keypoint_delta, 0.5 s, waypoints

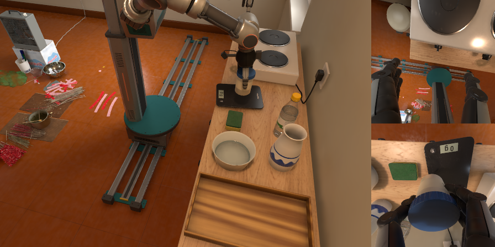R 251 642 852, 14 99 1, 15 -3 99, 61, tips 0 -40 145, 23 32 146, 0 39 147, -23 30 146. L 351 594 1433, 0 100 0, -15 0 -99, 126, tips 0 76 145, 23 -74 147, 0 -74 147, -23 -74 147. Base. Camera 809, 0 73 68, 100 0 0

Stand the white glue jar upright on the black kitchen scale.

R500501497503499517498500487t500522495i500489498m500482497r500491498 L500500498500501500500500500 B500507500
